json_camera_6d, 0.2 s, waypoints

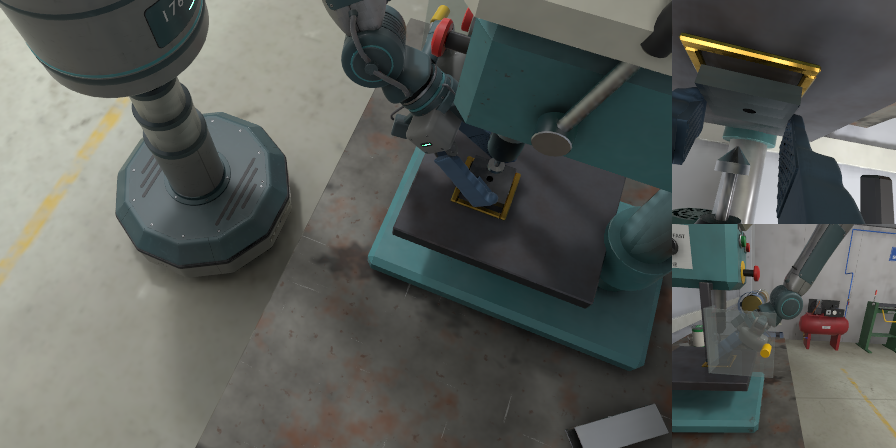R 231 -91 793, 74 49 45, 40 -87 29, 59. Camera 1672, -2 -41 -91
{"arm": {"position": [0.231, -0.091, 0.793], "rotation": [-0.536, 0.040, 0.843, 0.398, -0.869, 0.295], "gripper": 0.059}}

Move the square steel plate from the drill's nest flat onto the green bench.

{"arm": {"position": [0.220, -0.098, 0.787], "rotation": [-0.536, 0.043, 0.843, 0.399, -0.867, 0.298], "gripper": 0.049}}
